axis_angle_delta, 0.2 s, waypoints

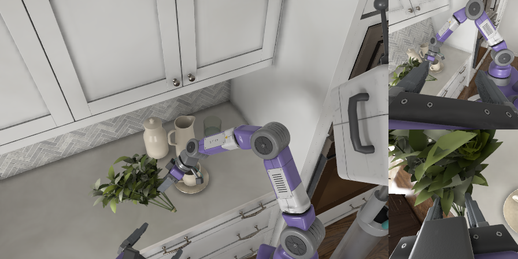R 559 -261 203, 53 38 -76, 12 -92 -37, 46. L 377 85 537, -13 -92 -36, -94 23 -25, 94. Camera 151 367 1304, 26 -63 -73, -94 -35 -4

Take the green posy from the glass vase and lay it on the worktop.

right position: 3.7 2.3 -2.2; rotation: 0.07 0.74 -0.67 5.3; gripper: 3.8
left position: 0.0 0.0 0.0; rotation: -0.51 0.33 -0.79 0.1
